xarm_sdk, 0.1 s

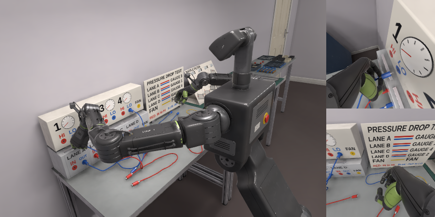R 487 -192 187, 12 57 -81, 94 -33 -10, 4, tips 18 33 106, 18 61 108, 6 43 74, -10 40 67, -21 39 60. L 626 388 157, 47 -37 -80, 1 -91 42, 0, tips 17 -37 106, 19 -54 108, 6 -45 62, -10 -43 56, -22 -42 51. Base. Camera -299 785 738, 62 -66 -42, -75 -66 -6
right.set_servo_cartesian([486.7, -191.5, 186.5, -173.0, -35.3, 66.5])
right.set_gripper_position(37)
right.move_thumb(17.6, 33.1, 106.1)
right.move_index(18.3, 61.4, 108.0)
right.move_middle(6.5, 43.3, 74.1)
right.move_ring(-10.1, 40.3, 66.5)
right.move_little(-21.5, 38.7, 60.0)
left.set_servo_cartesian([626.2, 388.0, 157.1, 152.0, -25.2, 13.1])
left.set_gripper_position(0)
left.move_thumb(16.8, -36.7, 106.2)
left.move_index(18.8, -53.5, 108.1)
left.move_middle(6.2, -45.2, 62.3)
left.move_ring(-10.0, -42.9, 55.9)
left.move_little(-21.9, -42.3, 50.8)
base.move(0.0, 0.0, 0.0)

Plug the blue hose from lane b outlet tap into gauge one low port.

right.set_servo_cartesian([486.8, -191.6, 186.5, -173.1, -35.3, 66.5])
right.move_thumb(17.7, 33.2, 106.6)
right.move_index(18.3, 61.3, 108.1)
right.move_middle(6.4, 43.0, 73.7)
right.move_ring(-10.2, 40.7, 66.1)
right.move_little(-21.2, 38.7, 60.0)
left.set_servo_cartesian([625.7, 387.7, 157.1, 152.0, -25.2, 13.1])
left.move_thumb(17.9, -42.3, 103.8)
left.move_index(20.2, -46.9, 104.2)
left.move_middle(6.1, -44.9, 62.6)
left.move_ring(-10.4, -43.3, 55.6)
left.move_little(-21.4, -41.8, 51.2)
